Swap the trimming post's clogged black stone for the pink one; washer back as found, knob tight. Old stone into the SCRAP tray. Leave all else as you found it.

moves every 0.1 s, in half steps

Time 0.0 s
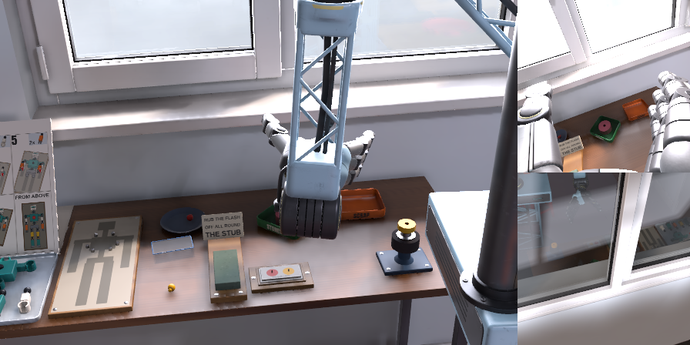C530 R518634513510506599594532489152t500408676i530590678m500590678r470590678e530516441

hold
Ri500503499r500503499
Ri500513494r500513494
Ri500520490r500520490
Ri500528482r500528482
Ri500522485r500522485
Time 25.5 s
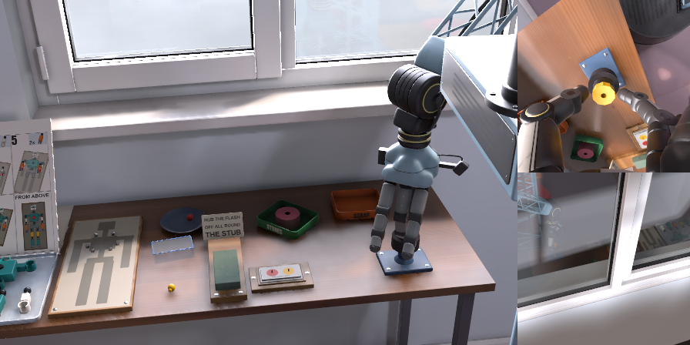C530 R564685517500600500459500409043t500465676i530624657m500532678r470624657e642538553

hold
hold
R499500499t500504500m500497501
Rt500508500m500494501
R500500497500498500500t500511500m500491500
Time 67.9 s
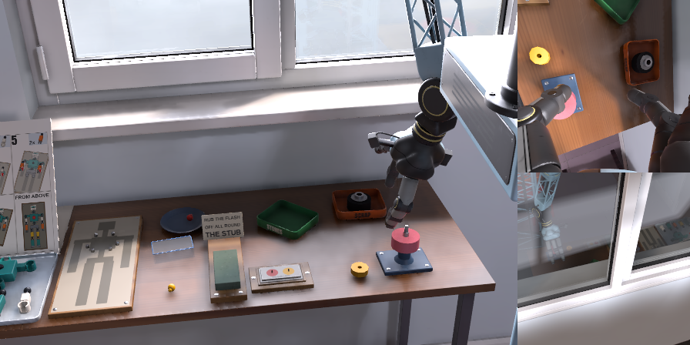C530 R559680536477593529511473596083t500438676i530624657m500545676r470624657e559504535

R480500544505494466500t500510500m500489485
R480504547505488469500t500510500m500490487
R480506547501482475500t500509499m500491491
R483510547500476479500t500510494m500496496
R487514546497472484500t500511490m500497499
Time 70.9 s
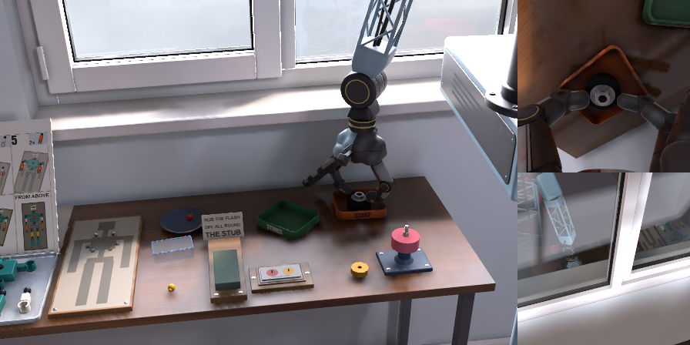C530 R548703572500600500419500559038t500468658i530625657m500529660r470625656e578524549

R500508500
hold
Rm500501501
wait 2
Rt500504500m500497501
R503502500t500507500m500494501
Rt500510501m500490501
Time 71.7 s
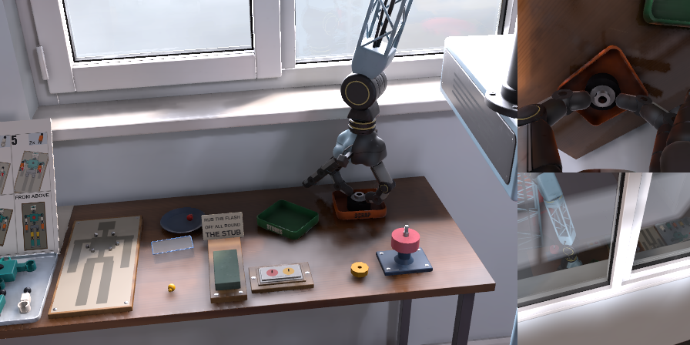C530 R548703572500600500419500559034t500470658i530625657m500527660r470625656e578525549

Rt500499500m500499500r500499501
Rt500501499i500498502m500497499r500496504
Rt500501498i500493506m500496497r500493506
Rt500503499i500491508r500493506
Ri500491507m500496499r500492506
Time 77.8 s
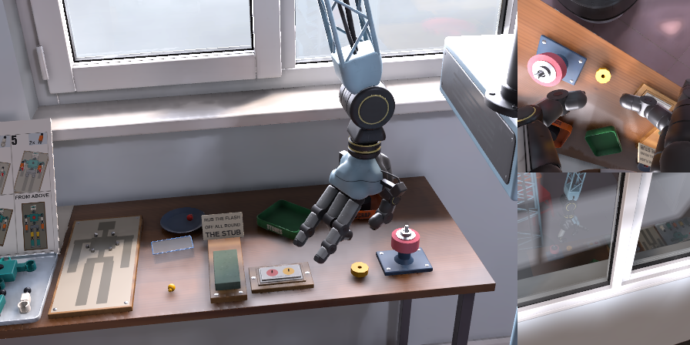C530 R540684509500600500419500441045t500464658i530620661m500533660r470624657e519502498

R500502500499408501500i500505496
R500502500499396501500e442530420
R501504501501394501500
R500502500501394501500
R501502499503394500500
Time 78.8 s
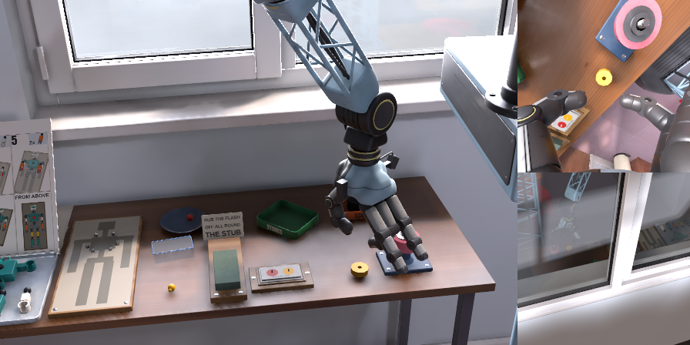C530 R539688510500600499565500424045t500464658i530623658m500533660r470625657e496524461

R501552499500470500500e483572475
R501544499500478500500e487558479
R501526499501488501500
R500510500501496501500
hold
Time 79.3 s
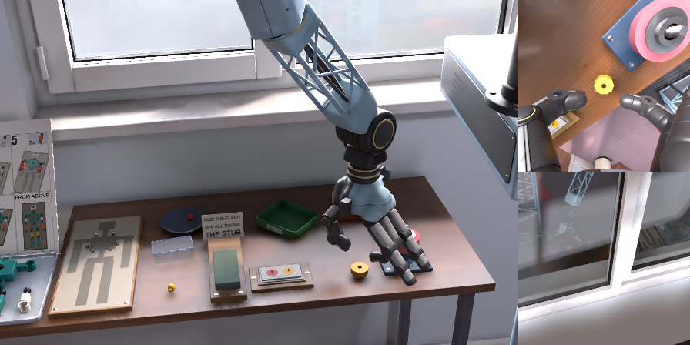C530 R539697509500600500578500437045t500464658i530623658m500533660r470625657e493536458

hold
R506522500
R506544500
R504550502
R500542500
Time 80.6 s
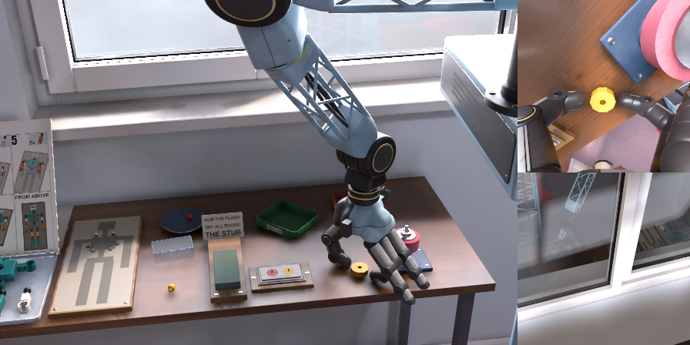C530 R540709510500600500577500437045t500464658i530623658m500533660r470625657e493547459

R500500500t500507500m500492500
Rt500510500m500489500
Rt500511500m500495500
Rt500504500m500495500
Rt500498499i500501499m500498499r500499500
Rt500498498i500498501m500494497r500496503
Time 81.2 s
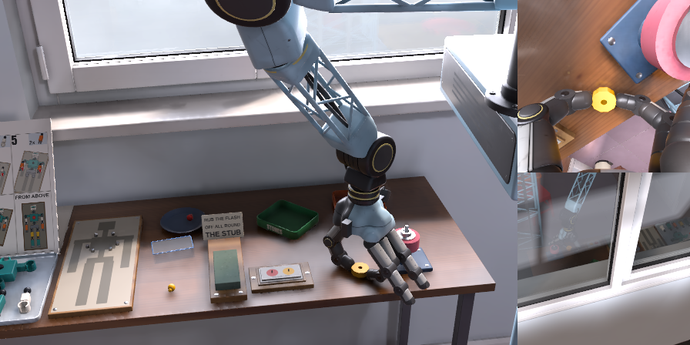C530 R540709510500600500577500437029t500473659i530623658m500526661r470625657e493547459

Rt500500498i500493506m500493497r500493506
Rt500503499i500491507m500493498r500492506
R500496500t500504499i500492506r500492506
R500480500i500493505r500492506
R500466500t500505499i500492505r500492505
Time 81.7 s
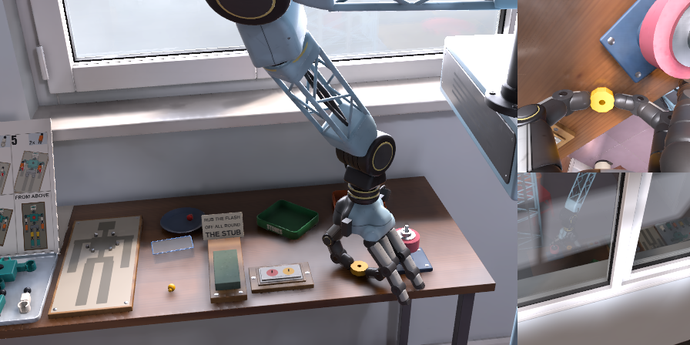C530 R540707510500600500577500437029t500471657i530613667m500523660r470614665e493546459

R501456501t500504499i500493505r500492505
R501456501i500493504r500492505e498460489
R500470500i500494503r500492505e499476490
Ri500499501r500492505e500492497
Ri500497501r500491504
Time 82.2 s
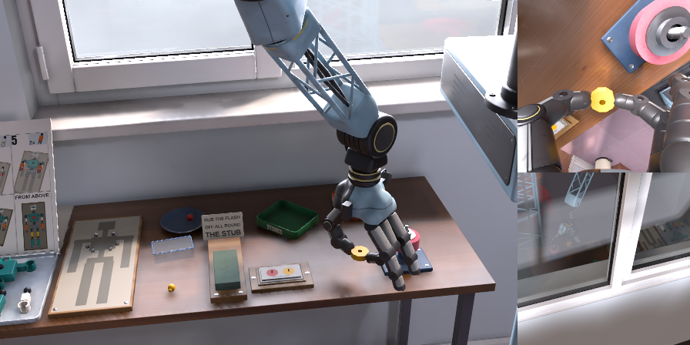C530 R540699510500600500577500437029t500471658i530603673m500523660r470602673e493538458

hold
R500498500500498500500i500502499r500495502
R500488500500490500500
R501476501500482500500
R501462499500474500500
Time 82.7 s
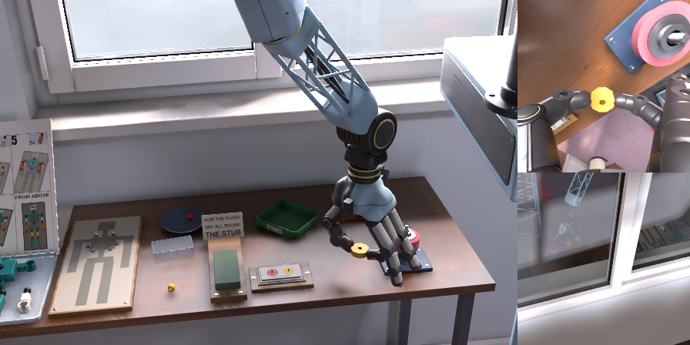C530 R540697510500600500580500441029t500471658i530604673m500523660r470595676e493537456

R501456499500470500500
R501454501500466500500
R504456502500464500500
R511460503500464500500
R518466505500466500500
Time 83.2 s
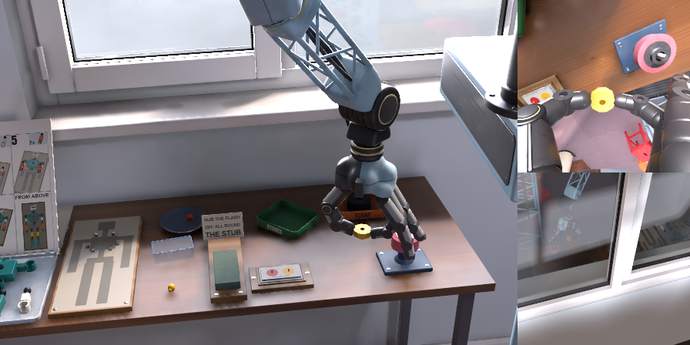C530 R541685510500600500596500471029t500471658i530606672m500523660r470595676e492531449

R525474510500466500500e498508489
R536482513500466500500e496522493
R546490515500464500500
R553496517500464500500
R557500519499466501500
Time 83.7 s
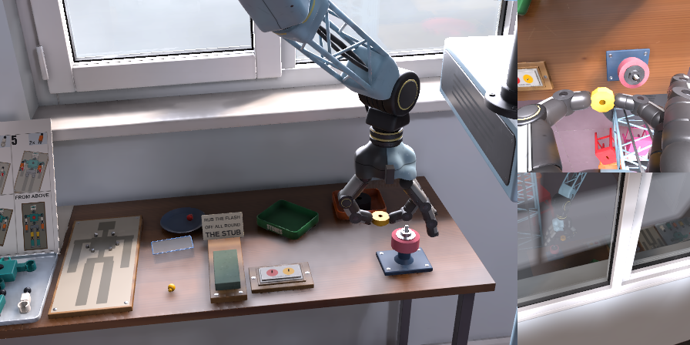C530 R551680513500600500600500503029t500471658i530606672m500523660r470595676e492537448

R557502519499466501500
R554502519500466500500
R549504516500466500500
R533510510500466500500e500554500
R515514505501470501500
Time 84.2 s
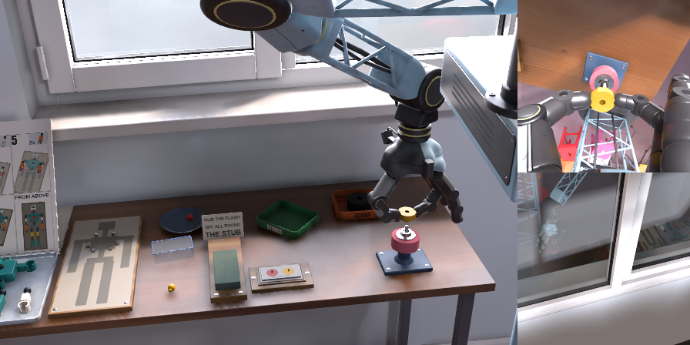C530 R563681518500600499595500532029t500471658i530606672m500523660r470595676e492550453

R503512500501478501500e497542476
R501508499500484500500e499538474
R501506501
hold
hold
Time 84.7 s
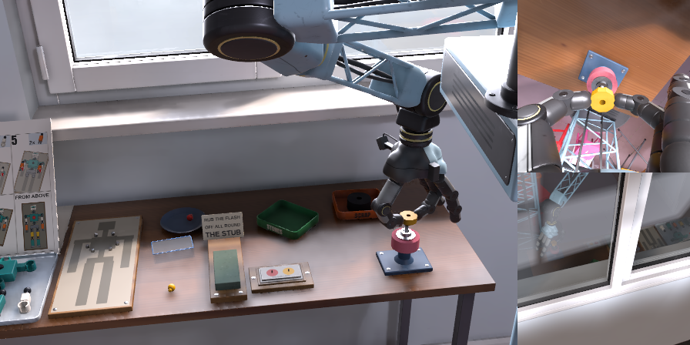C530 R564684518500600500588500547029t500471658i530606672m500523660r470595676e492557450

hold
R499504499e501516489
R499510499e498528477
R499512499e501538475
R500510500e500534476
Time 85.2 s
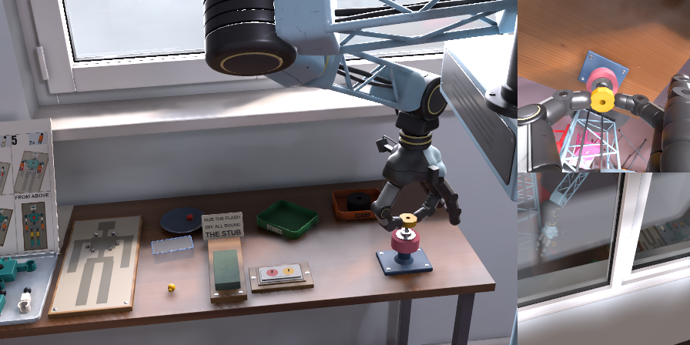C530 R564685518500600500589500546029t500471658i530606672m500523660r470595676e492562446

R501510499
R501512499
R500508500
hold
hold
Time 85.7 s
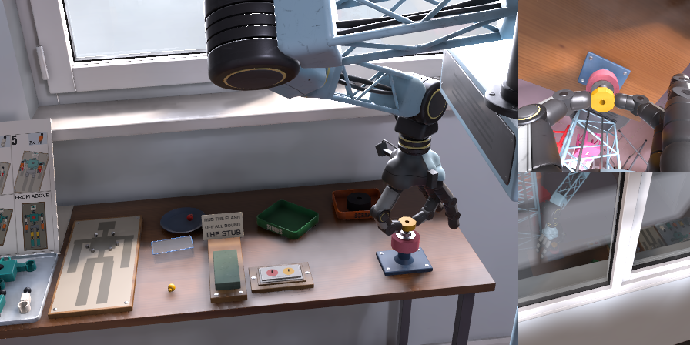C530 R564687518500600500589500547029t500471658i530606672m500523660r470595676e492566445

R501500499500524500500t500505498i500503498m500491496r500501500
R503500497500552500500t500506498i500502498m500490495
R501500499500576500500m500489495e500446545
R501500499500592500500r500499500
R501500499501598499500m500490496
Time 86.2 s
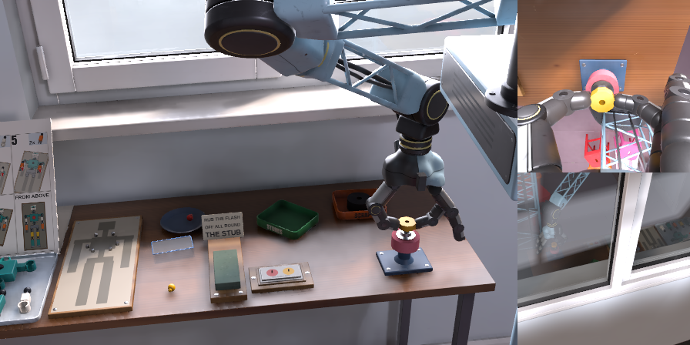C530 R564688518499600500600501497028t500471658i530603674m500522659r470595676e493555455

R501500499499598499500t500507498e509430561
R499500499499598499500
R500500500499598499500
R500500500499596499500
R500500500499596499500e529438568
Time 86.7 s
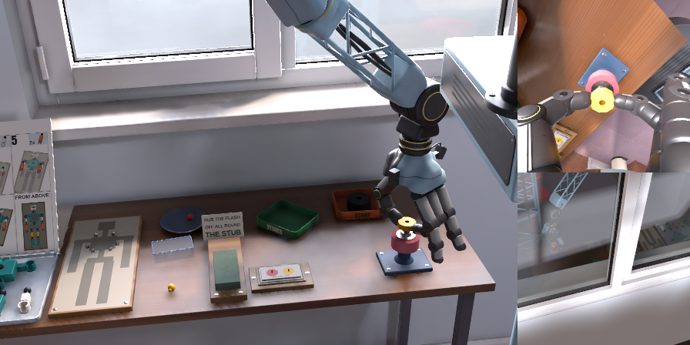C530 R564688517500600500558500419028t500471658i530602674m500522659r470594676e498536473

R500500500499598499500
R500500500499600499500
R500500500500602500500
R500500500500606500500e555444580
R500500500499608499500
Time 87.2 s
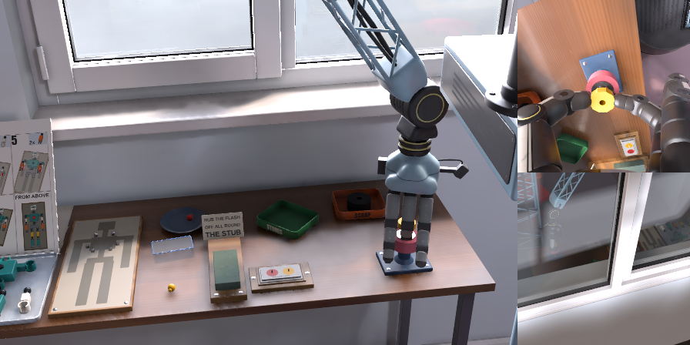C530 R564688517500600501468501405028t500472658i530602674m500523660r470595676e509520492

R501500501497608500500
R501500501499608501500e576460585
R500500500500608500500
R500500500499606499500
R500502500499606501500
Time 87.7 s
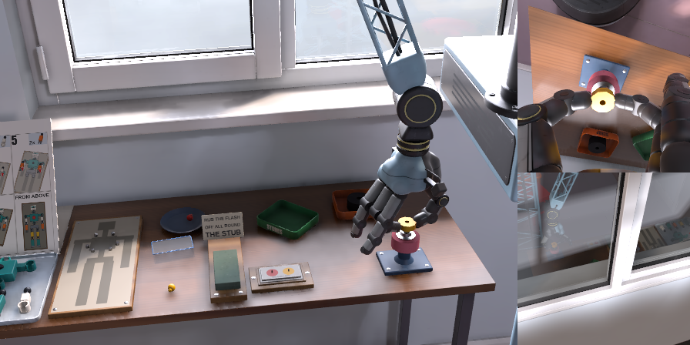C530 R564688517501600501403501477028t500472658i530602674m500523660r470595676e528509513

R500502500499608501500
R501502499499608501500
R501502499499606501500
R501502499499606501500
R501502499500608500500
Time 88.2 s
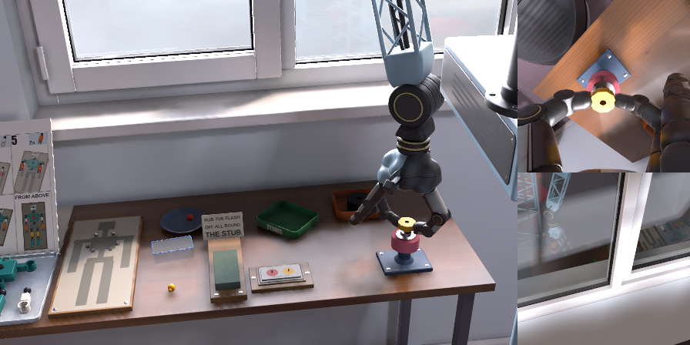C530 R564688518500600500429500570028t500472658i530602674m500523660r470595676e545505527

R503502497500608500500e545500532
R502502496500606500500
R502502496499606501500
R502502496499606501500
R502502496500606500500
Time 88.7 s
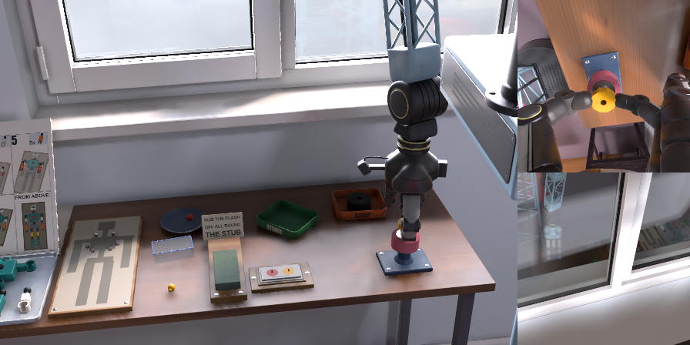C530 R564688518500600500512500599028t500473658i530602674m500524660r470595676e559505535

R502502496500608500500e547506525
R502502496500608500500
R502502496500606500500
R502502496500606500500
R502502496500606500500
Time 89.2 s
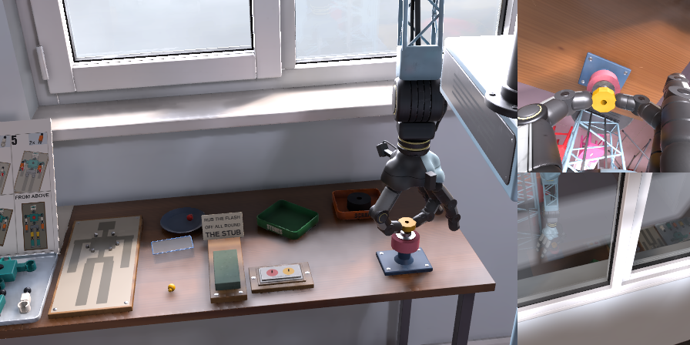C530 R564688517500600500594500533028t500473658i530602674m500524660r470595676e573507542

R502502496500606500500
R500502497500608500500
R500502497500608500500
R500500497500606500500e610540533
R500500497500606500500e614548529
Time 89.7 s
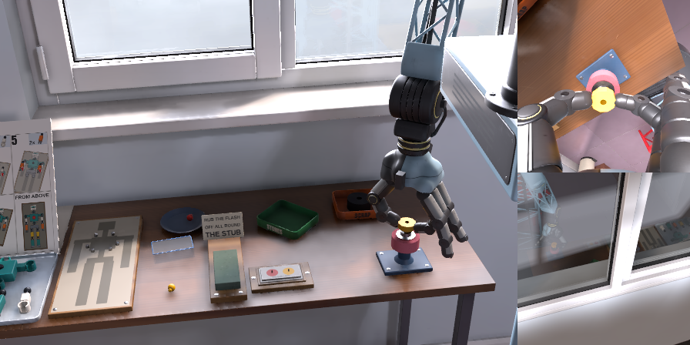C530 R564688517500600499584499446028t500473658i530602674m500524660r470595676e597513551

R500502497500608500500e609554523
R500502497503608500500
R500500497501606499500
R501500499500604500500
R500500500500602500500
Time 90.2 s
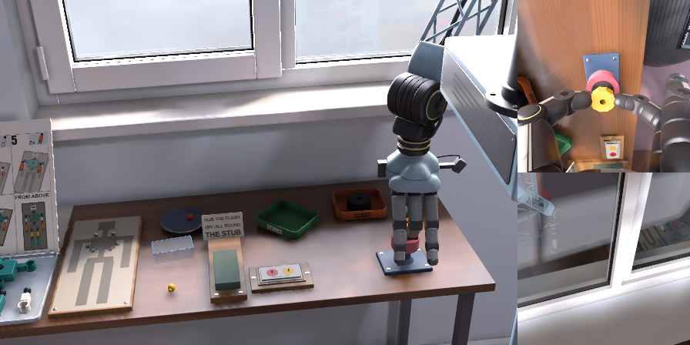C530 R564689517500600499490499401028t500472658i530602674m500523660r470595676e626529555

R500500500500598500500
R500500500501592499500
R501500499503568500500e576568489
R503500500501542501500e572566484
R503500500501520501500
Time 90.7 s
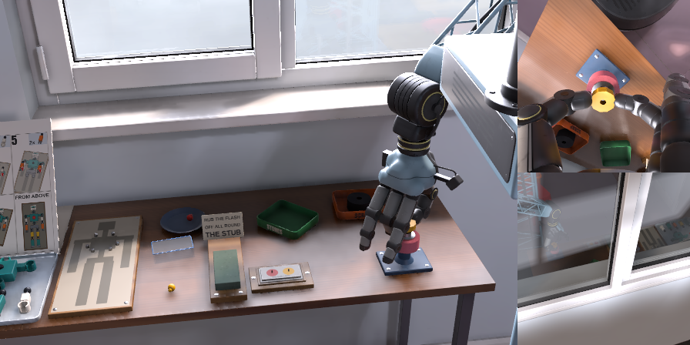C530 R564689517500600500427500432028t500472658i530602674m500524660r470595676e647546552

R501500501500506500500
R500500500
hold
R501500499500500500500t500504498i500505497m500491496
Rt500501500i500502499m500497499e513512496
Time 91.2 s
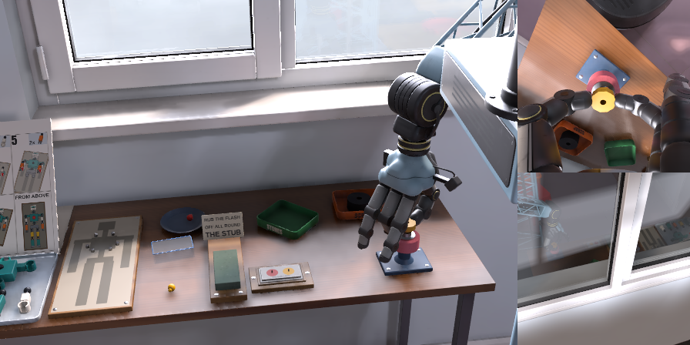C530 R564689517500600500425500434028t500472658i530602674m500524660r470595676e648548552

R503500500500498500500t500499500i500501500m500500501e525526491
Rm500501500e525526491
R501502501500496500500t500499500e517524492
R500504500500494500500t500499500i500499501m500500499
R501504501501488501500t500496500i500503498m500503500r500506498
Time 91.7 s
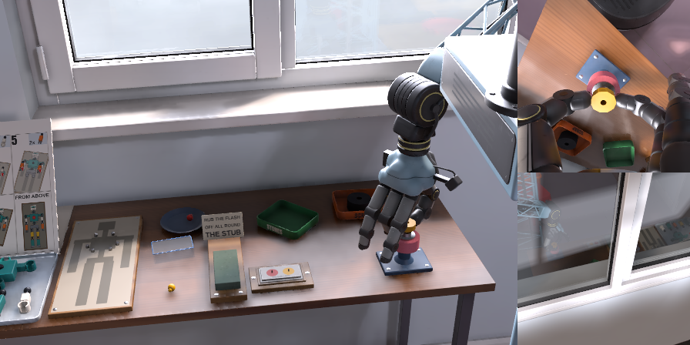C530 R564689517500600499426500433031t500471658i530602674m500526661r470595676e653553550

R500502500501472501500t500492501i500510494m500508500r500513493
R500500500500452500500t500494500i500513491m500508499r500517491e451454514
R499500499500430500500t500497500i500518487m500505499r500516490e427428520
R499500499500410500500m500501499r500515490
R500498500500400500500i500507495m500499500r500513490
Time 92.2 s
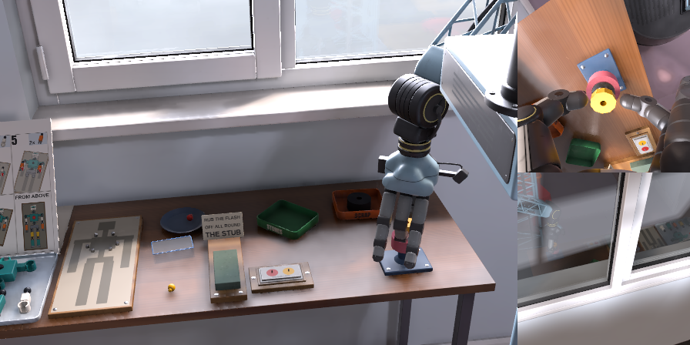C530 R564689517500600500462500408045t500465658i530615665m500533660r470613666e639540554

R500500500500398500500i500505495
R500500500500396500500i500505495
R500500500500394500500r500503498
R500498500500394500500
R500498500500394500500
